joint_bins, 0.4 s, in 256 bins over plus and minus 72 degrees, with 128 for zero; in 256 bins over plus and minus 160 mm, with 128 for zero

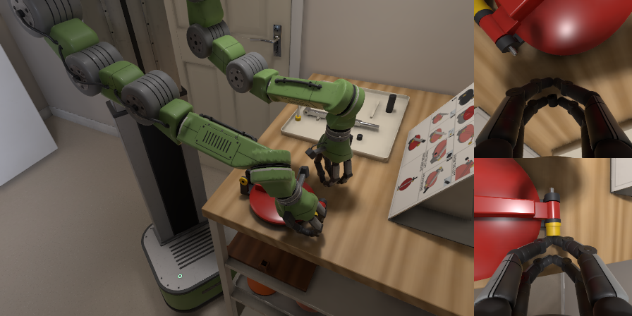R joints -27 39 27 15 43 -77 10, 616 165 31, 10 41 -90, 82 47 31, 0, tips 18 -5 146, 18 4 147, -18 4 146, -18 -6 146. L joints 15 -4 58 46 44 -124 23, 521 312 37, 0 -1 -100, -100 10 -1, 0, tips 18 6 146, 18 -7 146, -18 -15 146, -18 15 146. Torso joints 804. Base. Camera 968 -202 671, -68 35 -64, 51 86 -7

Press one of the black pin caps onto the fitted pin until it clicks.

128 128 128 128 128 128 128 0 128 128 128 128 128 128 128 128 128 128 128 128 128 129 125 127 124 135 135 0 128 128 128 128 128 128 128 128 128 128 128 128 128 128 128 128
